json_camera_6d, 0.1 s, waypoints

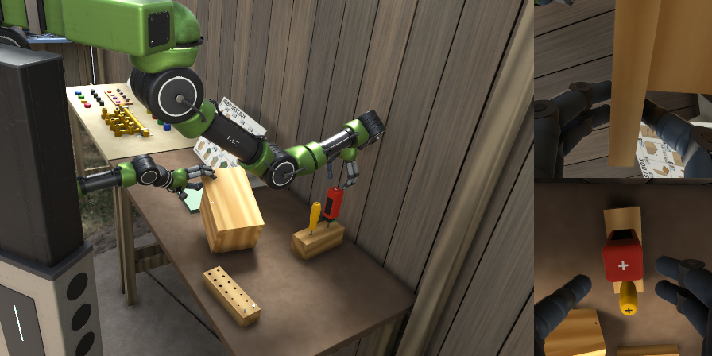R 238 6 1431, -10 87 49, 63 44 -64, 54, tips 0 -36 145, 12 35 146, -12 35 146. L -193 -3 1471, 91 -10 40, -26 63 73, 11, tips 0 14 144, 12 -14 145, -12 -14 145. Base. Camera 1781, 11 -87 -48
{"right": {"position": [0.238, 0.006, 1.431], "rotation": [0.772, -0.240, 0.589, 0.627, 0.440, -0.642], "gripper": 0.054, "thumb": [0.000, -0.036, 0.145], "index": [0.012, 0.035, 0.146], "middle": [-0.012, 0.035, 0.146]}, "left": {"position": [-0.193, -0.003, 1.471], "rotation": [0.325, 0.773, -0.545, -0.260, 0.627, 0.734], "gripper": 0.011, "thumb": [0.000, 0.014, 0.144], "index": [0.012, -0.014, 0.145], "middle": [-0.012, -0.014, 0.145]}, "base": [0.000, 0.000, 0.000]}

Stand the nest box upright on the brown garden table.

{"right": {"position": [0.238, 0.007, 1.431], "rotation": [0.772, -0.241, 0.589, 0.628, 0.439, -0.643], "gripper": 0.054, "thumb": [0.000, -0.036, 0.145], "index": [0.012, 0.035, 0.146], "middle": [-0.012, 0.035, 0.146]}, "left": {"position": [-0.187, -0.008, 1.429], "rotation": [0.366, 0.856, -0.366, -0.360, 0.493, 0.792], "gripper": 0.000, "thumb": [0.000, -0.023, 0.118], "index": [0.012, 0.016, 0.129], "middle": [-0.012, 0.016, 0.128]}, "base": [0.000, 0.000, 0.000]}
